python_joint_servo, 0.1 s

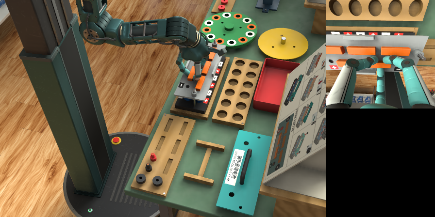R joints 5 -10 115 35 -84 125, 348 45 97, -4 3 -100, -59 -81 -1, 19, tips 0 -16 151, 13 8 150, -19 11 152. Torso joints 803. Base. Camera 563 -1014 1114, -21 64 -74, 97 22 -8
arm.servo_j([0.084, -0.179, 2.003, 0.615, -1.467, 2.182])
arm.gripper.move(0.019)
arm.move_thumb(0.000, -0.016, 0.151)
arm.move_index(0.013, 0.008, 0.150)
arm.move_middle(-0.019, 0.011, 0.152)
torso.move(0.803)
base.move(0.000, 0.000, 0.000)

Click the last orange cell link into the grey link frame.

arm.servo_j([0.084, -0.180, 2.002, 0.615, -1.466, 2.180])
arm.gripper.move(0.017)
arm.move_thumb(0.000, -0.021, 0.151)
arm.move_index(0.017, 0.010, 0.151)
arm.move_middle(-0.017, 0.010, 0.151)
